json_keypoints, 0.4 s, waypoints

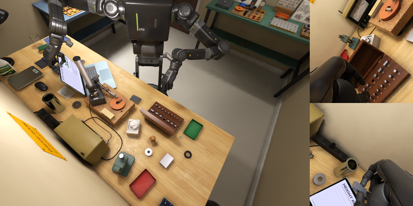R 344 -516 1079, -11 -7 -99, 78 -62 -4, 3, tips 17 33 107, 19 59 108, 7 45 66, -10 42 58, -21 41 53. L 400 142 973, 18 19 -97, -72 70 0, 6, tips 15 -32 124, 16 -62 126, 7 -44 74, -10 -40 66, -21 -40 59. Base. Camera 987 37 1712, -54 3 -84, -2 100 4
{"right": {"points": [357.4, -508.2, 1197.5, 334.9, -509.2, 1079.0, 353.1, -523.7, 1078.0], "thumb": [17.4, 33.3, 106.6], "index": [18.7, 58.6, 107.7], "middle": [6.5, 44.6, 65.7], "ring": [-9.7, 42.0, 58.4], "little": [-21.3, 40.5, 53.1]}, "left": {"points": [378.0, 119.2, 1088.7, 390.4, 150.5, 972.8, 408.8, 132.6, 972.8], "thumb": [15.1, -32.1, 124.4], "index": [15.6, -61.7, 125.7], "middle": [6.5, -43.9, 74.4], "ring": [-10.0, -40.1, 65.9], "little": [-21.0, -39.6, 59.4]}, "base": [0.0, 0.0, 0.000]}

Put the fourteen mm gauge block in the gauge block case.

{"right": {"points": [357.4, -507.6, 1197.4, 336.2, -509.7, 1078.9, 351.8, -522.2, 1078.0], "thumb": [17.6, 36.4, 105.5], "index": [19.2, 55.5, 106.0], "middle": [6.6, 44.6, 65.4], "ring": [-9.8, 42.1, 57.8], "little": [-21.0, 41.0, 52.7]}, "left": {"points": [378.3, 119.6, 1088.5, 390.9, 150.7, 972.6, 408.8, 133.2, 972.6], "thumb": [15.0, -32.2, 124.4], "index": [15.0, -61.5, 125.7], "middle": [6.5, -44.0, 74.4], "ring": [-10.1, -40.1, 65.6], "little": [-20.7, -39.6, 59.4]}, "base": [-3.2, 56.3, -0.083]}
